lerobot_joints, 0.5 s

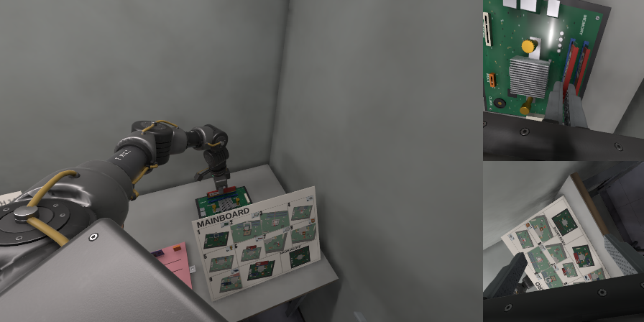R joints -23 34 -34 132 0 -34 -65, 328 -128 979, 67 53 -51, -51 -16 -84, 110. L joints 64 42 -91 55 -64 -4 63, 552 456 888, 0 -1 -100, 63 78 -1, 5. Torso joints 924. Base. Head 34 43. Camera 119 46 1625, 60 41 -69, 57 -82 0
{"right_j1.pos": -23.2, "right_j2.pos": 34.0, "right_j3.pos": -33.9, "right_j4.pos": 131.7, "right_j5.pos": -0.3, "right_j6.pos": -34.2, "right_j7.pos": -65.1, "right_grip.pos": 100, "left_j1.pos": 64.4, "left_j2.pos": 41.6, "left_j3.pos": -91.1, "left_j4.pos": 54.8, "left_j5.pos": -63.8, "left_j6.pos": -4.4, "left_j7.pos": 63.3, "left_grip.pos": 4, "t1.pos": 924.0, "forward.pos": 0.0, "left.pos": 0.0, "turn_left.pos": 0.0, "pan.pos": 34.5, "tilt.pos": 43.5}

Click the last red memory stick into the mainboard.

{"right_j1.pos": -23.2, "right_j2.pos": 34.1, "right_j3.pos": -33.9, "right_j4.pos": 131.6, "right_j5.pos": -0.4, "right_j6.pos": -34.1, "right_j7.pos": -64.9, "right_grip.pos": 100, "left_j1.pos": 62.0, "left_j2.pos": 37.7, "left_j3.pos": -91.6, "left_j4.pos": 46.7, "left_j5.pos": -60.6, "left_j6.pos": -3.0, "left_j7.pos": 62.0, "left_grip.pos": 0, "t1.pos": 924.1, "forward.pos": 0.1, "left.pos": 0.1, "turn_left.pos": 0.0, "pan.pos": 34.5, "tilt.pos": 43.5}
